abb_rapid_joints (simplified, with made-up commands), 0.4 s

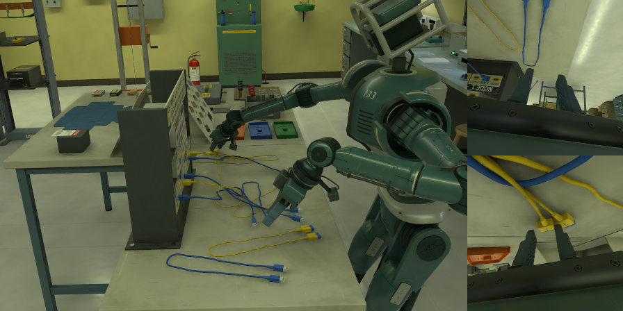R joints 60 55 -75 62 38 -56 76, 591 -570 887, 41 -52 -75, 79 62 1, 31. L joints 128 97 -122 127 -101 63 -161, 418 372 1060, 56 -15 -82, 26 97 0, 37. Torso joints 442. Base. Camera 480 1387 1615, 2 -93 -37, -100 -1 -3
T_ROB_R: MoveAbsJ [60.3,55.2,-74.8,61.5,38.0,-56.4,76.1], v10, fine, tool0;
T_ROB_R: g_MoveTo 30.7;
T_ROB_L: MoveAbsJ [127.5,96.9,-122.5,127.3,-101.5,62.9,-161.3], v10, fine, tool0;
T_ROB_L: g_MoveTo 37.4;
Set_torso [442.0];
Set_base [0.0,0.0,0.0];

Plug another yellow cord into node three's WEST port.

T_ROB_R: MoveAbsJ [60.3,54.2,-75.0,60.2,39.0,-56.4,74.7], v20, fine, tool0;
T_ROB_R: g_MoveTo 34.7;
T_ROB_L: MoveAbsJ [127.5,96.2,-122.6,127.0,-101.4,62.8,-160.9], v10, fine, tool0;
Set_torso [441.2];
